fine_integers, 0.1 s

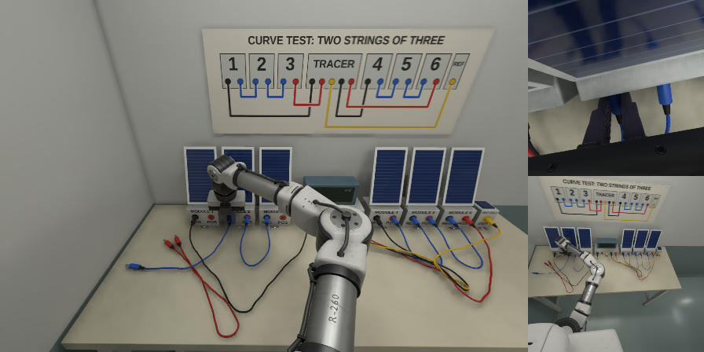R 870 115 46, 20 0 -98, -1 -100 0, 14. Base. Head 0 30. Camera 259 0 568, 87 0 -50, 0 -100 0
86989,11507,4618,-31218,155,-3227,1374,0,0,0,-1,5226

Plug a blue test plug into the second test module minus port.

87680,11514,4612,-31155,169,-3491,0,9,1,1,17,5238
